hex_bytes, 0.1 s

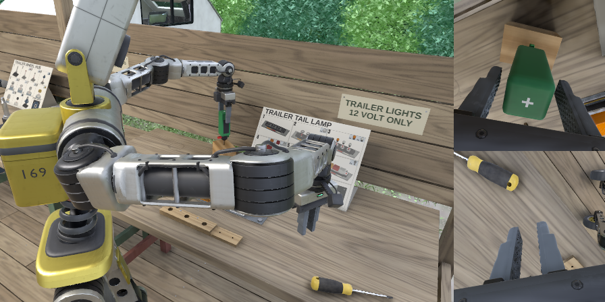R 208 510 625, 1 100 -1, -87 0 -50, 19. L 5 494 1322, 1 100 0, 40 -1 -92, 62. Base. Camera 1514, 1 44 90, 100 -3 0

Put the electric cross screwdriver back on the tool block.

800800800800800800D417BE7FE6FD800800800701800800800
